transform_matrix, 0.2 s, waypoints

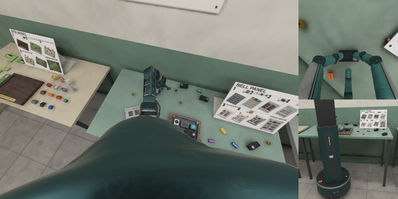R 567 -138 915, 0 0 -100, -13 99 0, 43, tips 0 -24 152, 21 12 153, -36 21 153. Base. Head -7 62. Camera 94 -8 1664, 47 -5 -88, -12 -99 0
matrix: -0.992 -0.128 0.002 0.567 -0.128 0.992 -0.002 -0.138 -0.002 -0.003 -1.000 0.915; gripper: 0.043; thumb: 0.000 -0.024 0.152; index: 0.021 0.012 0.153; middle: -0.036 0.021 0.153
base: 0.000 0.000 0.000
head: -0.117 1.083

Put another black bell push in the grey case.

matrix: -0.991 -0.130 0.002 0.565 -0.130 0.991 0.001 -0.140 -0.003 0.001 -1.000 0.889; gripper: 0.044; index: 0.020 0.012 0.153
